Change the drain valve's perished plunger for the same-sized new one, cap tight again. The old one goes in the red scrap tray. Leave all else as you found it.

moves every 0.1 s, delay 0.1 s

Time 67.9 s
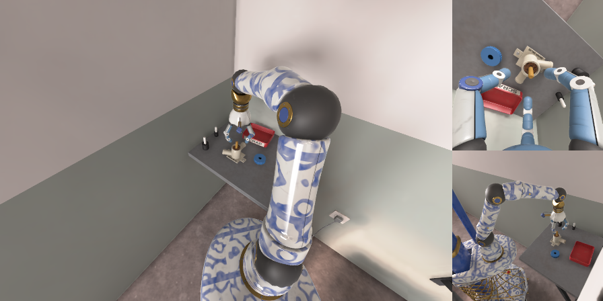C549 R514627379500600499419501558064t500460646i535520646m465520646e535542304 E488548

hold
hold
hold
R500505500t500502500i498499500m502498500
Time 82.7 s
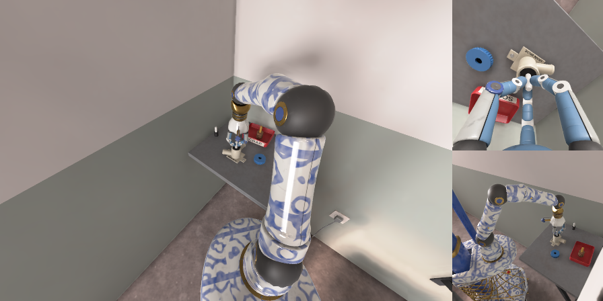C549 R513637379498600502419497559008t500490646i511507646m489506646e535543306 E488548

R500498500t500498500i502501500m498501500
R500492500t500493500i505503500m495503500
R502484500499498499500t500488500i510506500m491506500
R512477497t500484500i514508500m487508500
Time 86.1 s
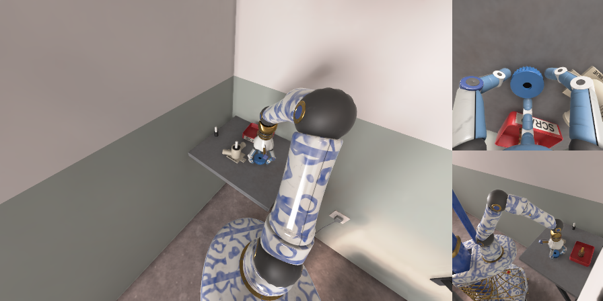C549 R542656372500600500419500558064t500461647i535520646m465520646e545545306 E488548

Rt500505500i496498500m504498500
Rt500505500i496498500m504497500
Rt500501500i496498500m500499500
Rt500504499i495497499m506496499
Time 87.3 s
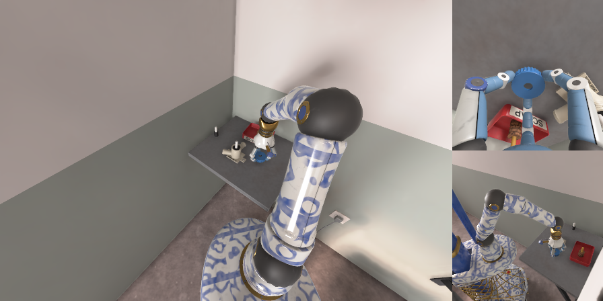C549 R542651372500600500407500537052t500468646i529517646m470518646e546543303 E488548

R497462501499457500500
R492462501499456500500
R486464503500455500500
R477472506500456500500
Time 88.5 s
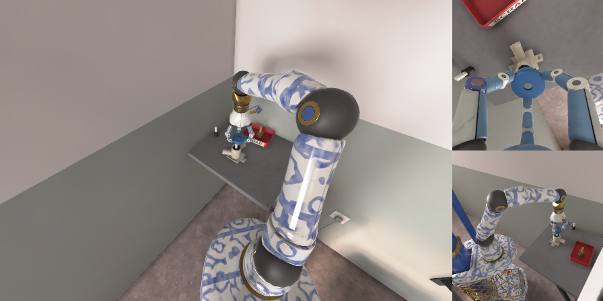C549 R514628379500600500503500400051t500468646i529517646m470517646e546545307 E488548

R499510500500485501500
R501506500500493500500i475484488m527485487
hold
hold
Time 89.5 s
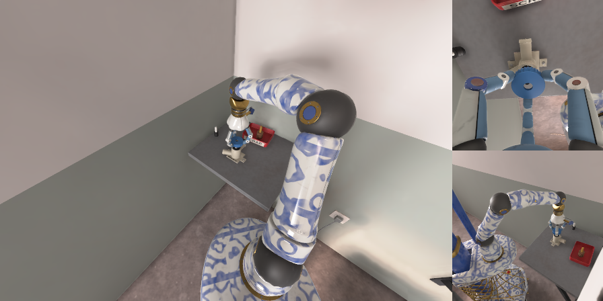C549 R513633379500600500528500404051t500467646i530517646m470518646e548547309 E488548

R500505500
R500505500
R500505500
R500505500
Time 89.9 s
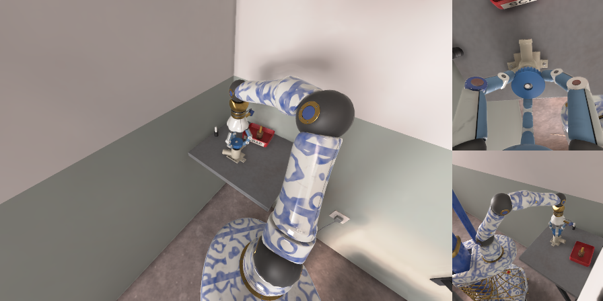C549 R513635380500600500528500404051t500467646i530517646m470518646e548548310 E488548

R500504500
R500504500
R500505500
R500505500
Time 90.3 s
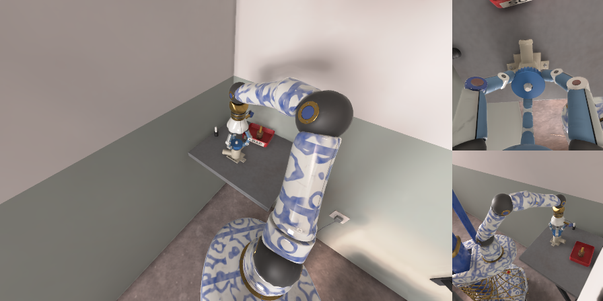C549 R513637380500600500528500404051t500467646i530517646m470518646e548548311 E488548

R500505500
R500505500
R500504500
R500504500
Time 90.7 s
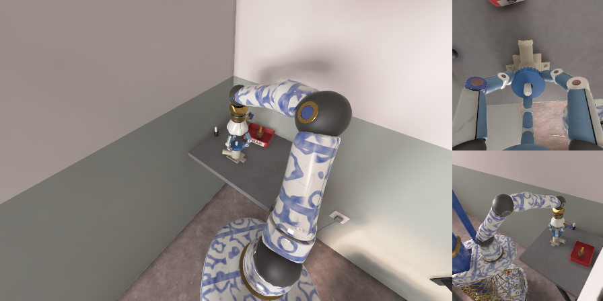C549 R513640380500600500528500404051t500467646i530517646m470518646e548549312 E488548

R500505500
hold
R500500500
hold
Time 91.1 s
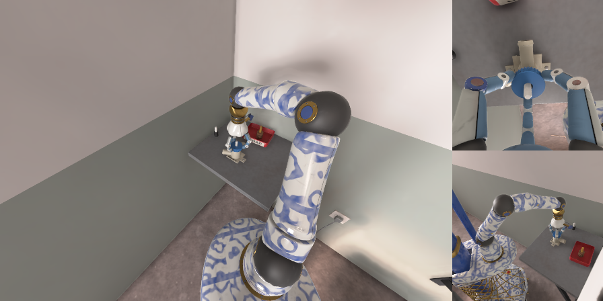C549 R513641380500600500528500404051t500468646i530517646m470518646e548549312 E488548

R500500500
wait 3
R500500500500505500500
R500500500500513500500
R501500500500523500500
R501500500500532500500i473486488m525484488
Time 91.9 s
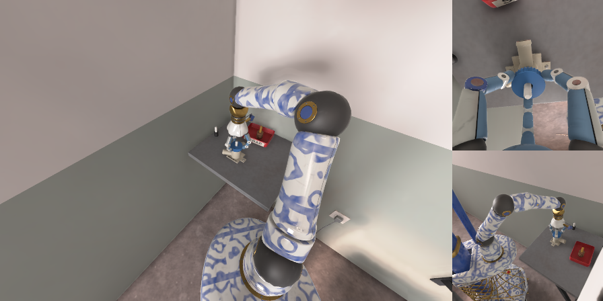C549 R513641380500600500519500402051t500468646i530516646m471518646e548549312 E488548

R501500500500541500500
R501500500500549500500
R501500500500553500500
R500500500500554500500
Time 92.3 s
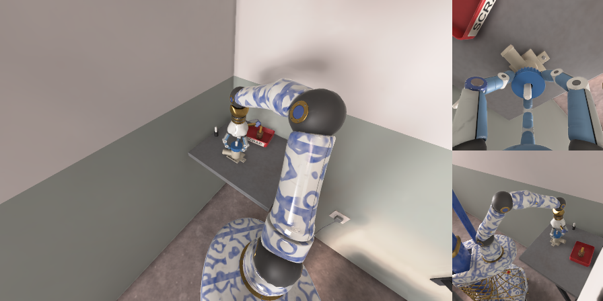C549 R513641380499600500460499409051t500468646i529517646m470518646e544547311 E488548

R500500500500554500500
R500500500500554500500
R501500500500554500500
R501500500500554500500
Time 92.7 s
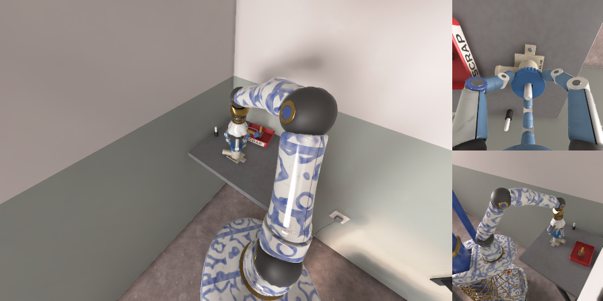C549 R513641379499600500406499467051t500468646i530517646m470518646e538546309 E488548

R500500500500553500500
R500500500501554500500
R500500500501554500500
R500500500500554500500
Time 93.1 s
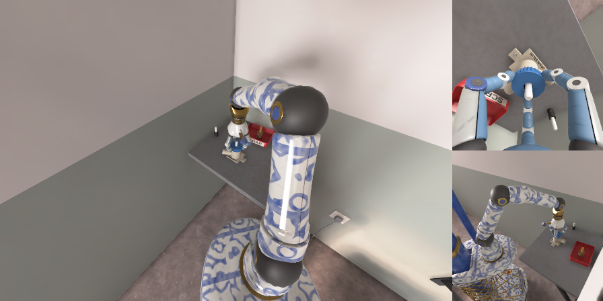C549 R514642379500600500411500546051t500468646i530517646m470518646e533544308 E488548

R500500500500554500500
R500500500500554500500
R501500500501553500500
R501500500501554500500
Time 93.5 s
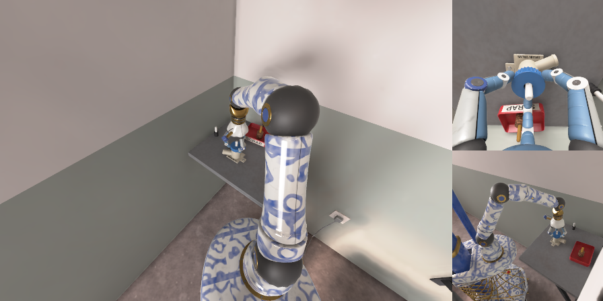C549 R513642379500600499472501596051t500468646i530517646m470518646e529544307 E488548

R501500500501554500500
R501500501500554500500
R500500500500554500500
R501500500501554500500
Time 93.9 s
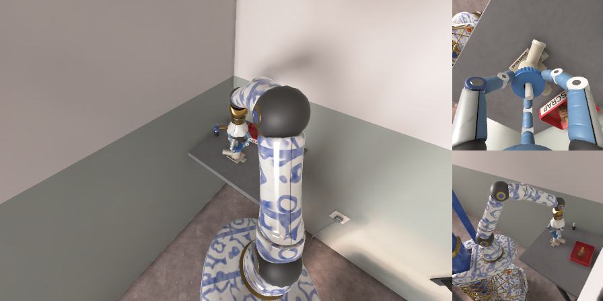C549 R513642379500600499551501586051t500467646i530517646m470518646e525544307 E488548

R501500500501554500500
R501500500500553500500
R501500501500554500500
R501501500501554500500
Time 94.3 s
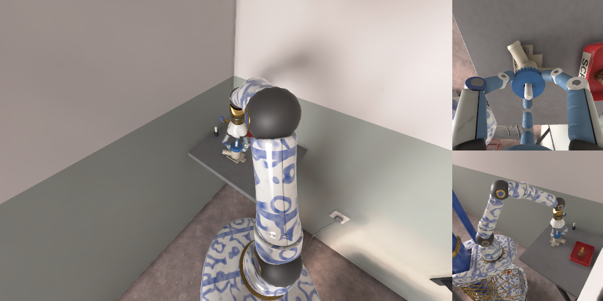C549 R513642379500600499598501522051t500467646i530517646m470518646e521544306 E488548

R501501500501553500500
R501500500500554500500
R501500500500554500500
R501501500500553500500
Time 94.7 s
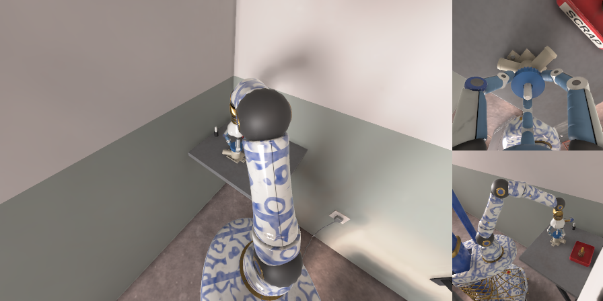C549 R513642380499600500583500444051t500467646i529517646m470517646e517545306 E488548

R501501500500545500500
R501500500500537500500
R500500500500527500500
R500500500500519500500
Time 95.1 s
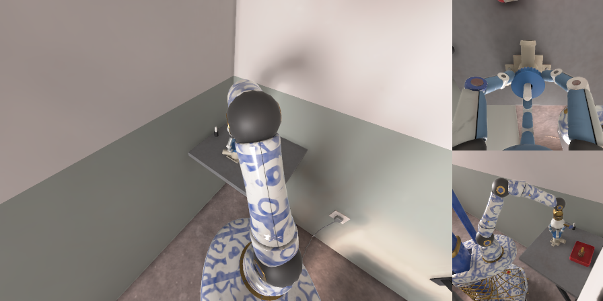C549 R514642380500600500528500404051t500467646i529517646m470517646e513545305 E488548

R500500500500510499500
hold
hold
Rt500516495i480489492m520488493
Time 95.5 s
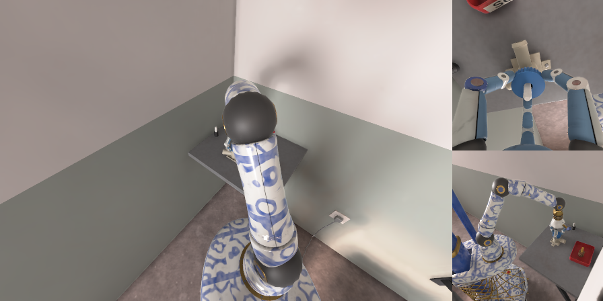C549 R514642380500600500511500401051t500467646i529517646m470517646e512546305 E488548

R500500500500499500500t500506498i493496498m507496498
Rt500499500i501500500m499500500
R500501500500498500500t500499500i501500500m499501500
R500501500500497500500t500498500i501501500m499501500
R500500500500494500500t500498500i502501500m499501500
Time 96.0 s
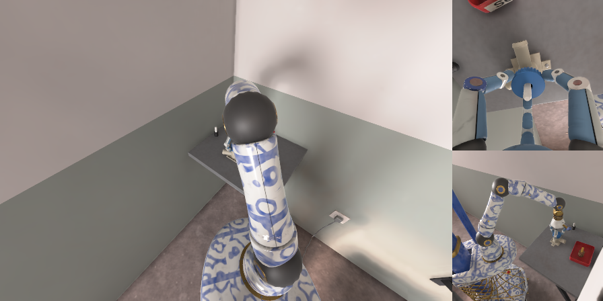C549 R514642380500600500512500401055t500466646i531518646m468518646e512546305 E488548

R500500500500485500500t500494500i505502500m496503500
R501500500500474500500t500494500i505502500e509498501
R501500500500462500500
R500499500500453500500
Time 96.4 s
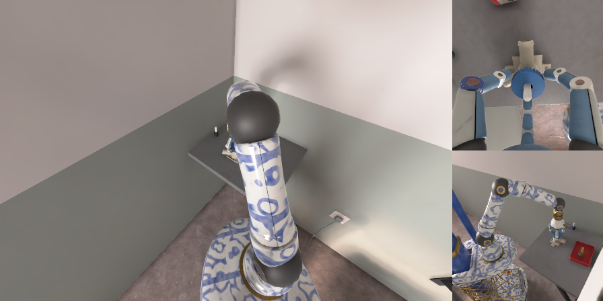C549 R514642380500600500534500406064t500460646i535520646m465520646e514545306 E488548

R500499500500449500500m499500501
R500499500500447500500
R500500500500445500500
R500500500500445499500
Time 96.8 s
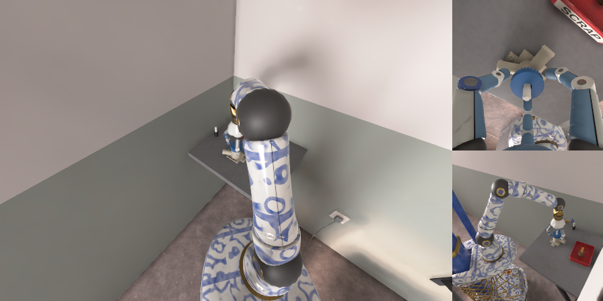C549 R513642380500600500589500455068t500459646i536521646m463521647e518545306 E488548

R500500500500445499500
R500500500499446500500
R500499500499446500500
R500499500500445500500
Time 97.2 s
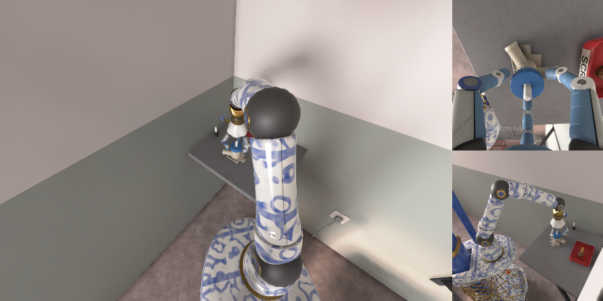C549 R513642380500600500593500536068t500459646i536521646m463521647e522544307 E488548

R500500499500445500500
R500500499500446500500
R500500500500445500500
R500499500499445500500
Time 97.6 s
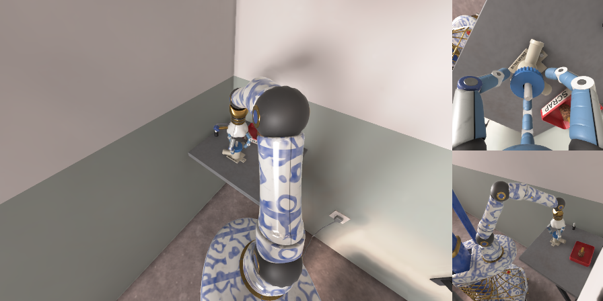C549 R513642379500600500536500593068t500459646i536521646m463521647e526544307 E488548

R500500500499445499500
R500500500500445500500
R500500500500446500500
R500500500500444500500e513502503
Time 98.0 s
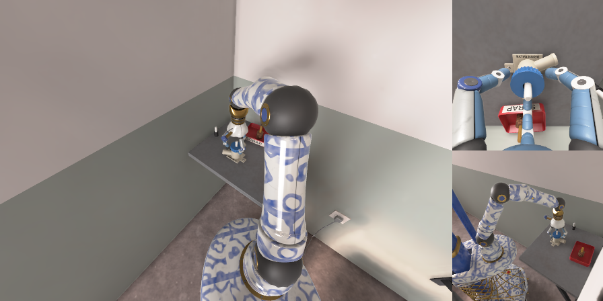C549 R513642379500600500456500590068t500459646i536521646m463521647e530544308 E488548

R500500500500445499500
R501500500500446499500
R500500499499445500500
R500500499499445500500
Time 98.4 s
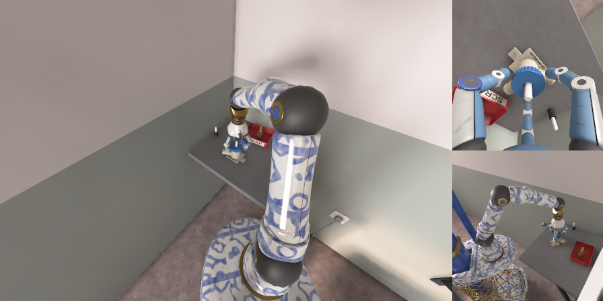C549 R513642380500600500404500527068t500459646i536521646m463521647e535545308 E488548

R500499500500446500500
R500499500500445499500
R500500500500445499500
R500501500500446500500
